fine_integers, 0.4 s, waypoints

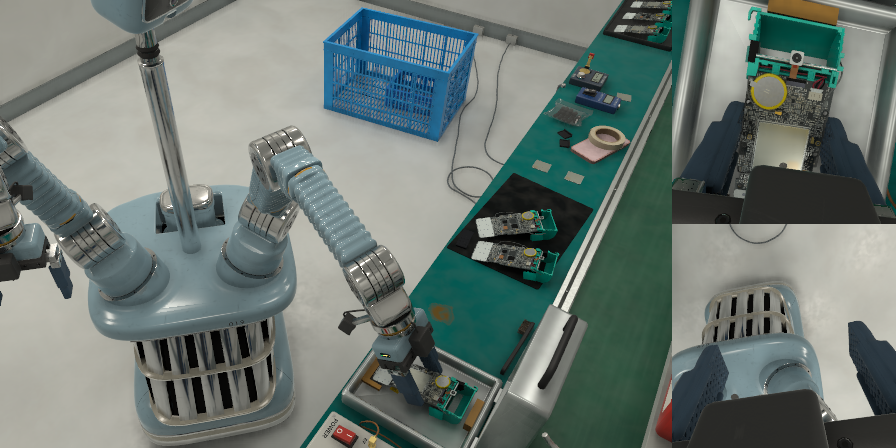R 424 -203 170, 0 0 -100, 0 -100 0, 94. L 623 388 36, 34 34 -88, 71 -70 0, 59. Camera 1104 127 894, -70 16 -69, 21 98 1
42449,-20285,16992,-31414,1,29,9400,62314,38839,3568,-26510,-11029,-6790,5908

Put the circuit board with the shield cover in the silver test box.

42451,-20284,16983,-31415,0,16,9400,62303,38830,3454,-26538,-11061,-6698,7807
